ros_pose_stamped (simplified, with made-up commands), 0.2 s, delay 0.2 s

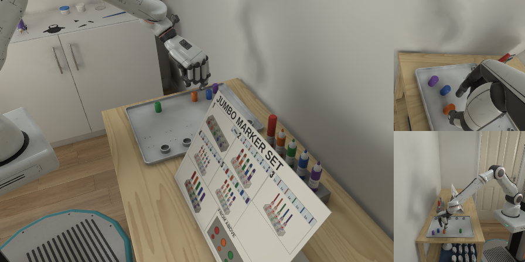R 733 -44 77, 0 -1 -100, 39 -92 0, 20, tips 22 37 176, 23 95 178, 7 62 106, -14 57 94, -31 56 84. Base. Camera 130 -900 715, 44 63 -64, 79 -61 -6
pose: {position: {x: 0.7329, y: -0.0442, z: 0.0766}, orientation: {x: 0.980, y: 0.198, z: -0.003, w: 0.002}}
gripper: {position: 0.0200}
thumb: {thumb_x: 0.0216, thumb_y: 0.0373, thumb_z: 0.1761}
index: {index_x: 0.0234, index_y: 0.0953, index_z: 0.1784}
middle: {middle_x: 0.0070, middle_y: 0.0619, middle_z: 0.1057}
ring: {ring_x: -0.0140, ring_y: 0.0568, ring_z: 0.0941}
little: {little_x: -0.0307, little_y: 0.0556, little_z: 0.0842}
base: {forward: 0.0000, left: 0.0000, turn_left: 0.000}

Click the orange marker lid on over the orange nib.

pose: {position: {x: 0.7299, y: -0.0430, z: 0.0608}, orientation: {x: 0.980, y: 0.198, z: -0.003, w: 0.002}}
gripper: {position: 0.0202}
thumb: {thumb_x: 0.0217, thumb_y: 0.0372, thumb_z: 0.1761}
index: {index_x: 0.0244, index_y: 0.0953, index_z: 0.1784}
middle: {middle_x: 0.0057, middle_y: 0.0619, middle_z: 0.1057}
ring: {ring_x: -0.0141, ring_y: 0.0568, ring_z: 0.0941}
little: {little_x: -0.0298, little_y: 0.0557, little_z: 0.0838}
base: {forward: 0.0000, left: -0.0001, turn_left: 0.000}
